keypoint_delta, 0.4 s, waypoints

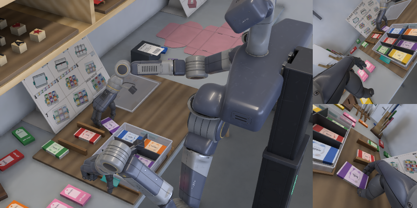R -212 1161 1364, 0 100 1, -77 1 -64, 46, tips 15 16 125, 24 77 126, 6 77 125, -10 41 64, -21 40 57. L -170 1013 897, 0 100 0, 65 0 -76, 69, tips 14 -5 124, 24 -89 125, 6 -89 125, -9 -41 66, -21 -39 60. Base. Camera 1188, 0 62 79, 100 0 0

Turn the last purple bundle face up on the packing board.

R501476499488500490511500508t501512498i499493499m500493498r500500496l500501497 L500500500503500496497500503t500500500i500500500m500500500r500500500l500500499 B500500500
